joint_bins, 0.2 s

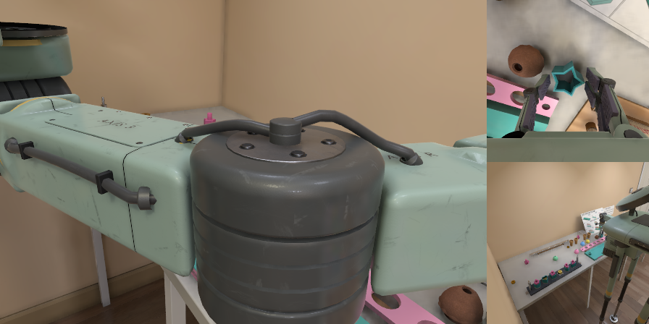R joints 80 95 -90 71 -85 92 -32, 674 -435 37, 0 0 -100, 40 -92 -1, 62. Torso joints 617. Base. Camera 214 -455 370, 55 73 -41, 81 -58 6

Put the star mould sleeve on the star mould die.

128 128 128 128 128 128 128 133 128 128 128 128
